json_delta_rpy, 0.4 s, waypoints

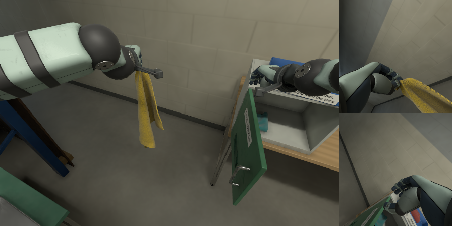R 558 -271 478, 36 -1 -93, 93 0 36, 33, tips 12 16 104, 17 62 105, 3 62 105, -11 63 102. L 622 102 513, 51 2 -86, -86 -4 -51, 0, tips 12 -42 101, 19 -47 105, 4 -47 106, -11 -40 103. Base. Head 0 43. Camera 135 -1 767, 73 0 -68, 0 -100 0

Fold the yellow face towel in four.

{"right": {"position": {"x": -0.7, "y": 0.6, "z": 0.5}, "thumb": {"thumb_x": 0.1, "thumb_y": -0.2, "thumb_z": 0.0}, "index": {"index_x": 0.0, "index_y": 0.1, "index_z": 0.0}, "middle": {"middle_x": 0.0, "middle_y": 0.3, "middle_z": 0.0}, "ring": {"ring_x": 0.0, "ring_y": 0.1, "ring_z": 0.0}}, "left": {"position": {"x": -0.6, "y": 0.8, "z": 0.6}, "rotation": {"roll": 0.0, "pitch": 0.0, "yaw": 0.1}, "thumb": {"thumb_x": 5.8, "thumb_y": -25.3, "thumb_z": -16.9}, "index": {"index_x": -3.5, "index_y": 20.9, "index_z": -11.1}, "middle": {"middle_x": -0.3, "middle_y": 11.8, "middle_z": -6.0}, "ring": {"ring_x": 0.0, "ring_y": 0.2, "ring_z": 0.0}}, "base": {"forward": -42.7, "left": -10.4, "turn_left": -1.1}}
